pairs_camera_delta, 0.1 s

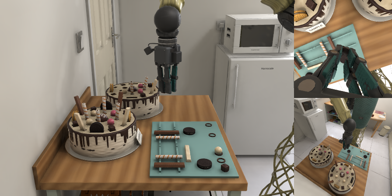R 72 -40 1059, 2 94 35, 66 -28 70, 15. Base. Camera 512, -2 -94 -35

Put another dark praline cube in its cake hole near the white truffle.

position x=-46 y=-22 z=+31 rotation rx=+0.2 ry=+3.2 rz=+1.4 grip=-3 | base forward=+0 left=+0 turn_left=+0.0
